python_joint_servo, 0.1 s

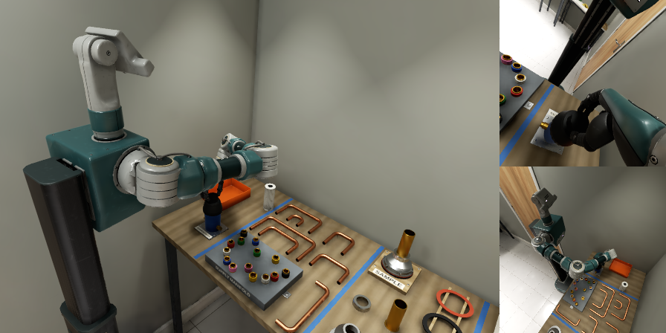R joints 83 16 -101 74 -58 89 68, 463 27 1008, -1 1 -100, -97 23 1, 38, tips 18 19 124, 24 72 125, 6 72 125, -10 40 62, -21 40 56. Torso joints 829. Base. Camera -329 -690 1711, 73 50 -47, 59 -81 5
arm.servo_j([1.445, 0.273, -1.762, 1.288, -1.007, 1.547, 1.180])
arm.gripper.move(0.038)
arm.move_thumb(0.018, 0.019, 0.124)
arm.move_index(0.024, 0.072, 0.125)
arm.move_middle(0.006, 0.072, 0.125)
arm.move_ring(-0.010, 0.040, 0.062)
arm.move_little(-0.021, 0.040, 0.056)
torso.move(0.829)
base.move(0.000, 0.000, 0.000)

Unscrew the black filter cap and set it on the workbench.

arm.servo_j([1.479, 0.139, -1.815, 1.220, -1.101, 1.747, 0.816])
arm.gripper.move(0.023)
arm.move_thumb(0.017, 0.047, 0.116)
arm.move_index(0.022, 0.056, 0.121)
arm.move_middle(0.005, 0.057, 0.120)
arm.move_ring(-0.010, 0.040, 0.059)
arm.move_little(-0.020, 0.040, 0.055)
